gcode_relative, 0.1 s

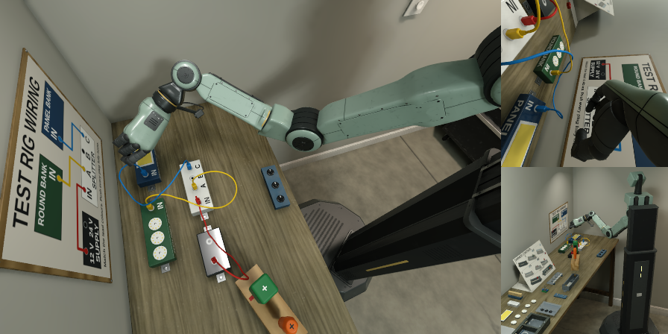R 715 446 163, 61 46 -65, -53 84 10, 25, tips 22 25 130, 22 86 130, 8 53 86, -13 50 76. Base. Camera 236 548 738, 27 -41 -87, -79 -62 5

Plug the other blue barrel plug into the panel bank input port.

G91 G1 X5.6 Y-5.7 Z20.4 A-1.2 B3.6 C-1.3 S24.1
M100 (ring) 0.0 -0.7 1.7
